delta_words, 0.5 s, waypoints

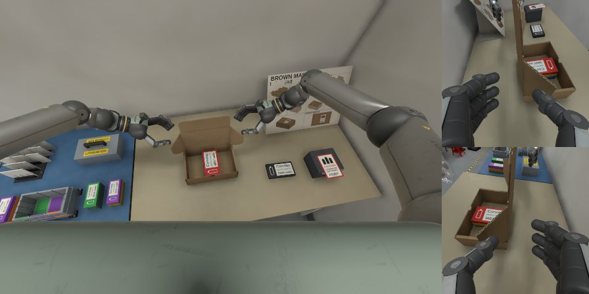R 92 620 468, -81 57 -13, -27 -17 95, 50, tips 0 -35 145, 23 33 147, 0 33 147, -23 33 147. L -219 618 417, 81 57 13, 3 17 -98, 50, tips 0 35 145, 23 -33 147, 0 -33 146, -23 -33 146. Base. Head 0 60. Camera 815, 0 87 50, 100 0 0

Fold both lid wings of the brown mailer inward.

R left 48 down 5 near 31 tipaway 0 close 18t500510500i500491500m500491500r500491500 L right 56 down 3 near 19 cw 1 close 16t500492500i500509500m500509500r500509500 B500500500
